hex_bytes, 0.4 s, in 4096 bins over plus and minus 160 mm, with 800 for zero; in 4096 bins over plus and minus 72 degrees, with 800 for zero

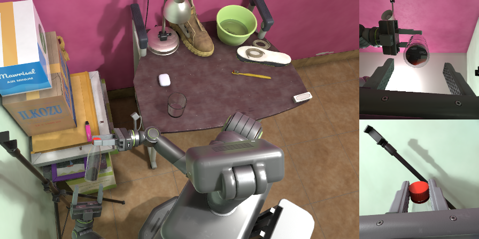R -191 1111 448, -95 -23 -21, -31 67 68, 29. L -218 1242 305, 13 -68 72, -92 -36 -17, 80. Camera 1980, 9 89 44, 99 -10 0

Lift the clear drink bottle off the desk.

7FC7FE801800800800FFF8297CF9BA7D57ED7FC53C
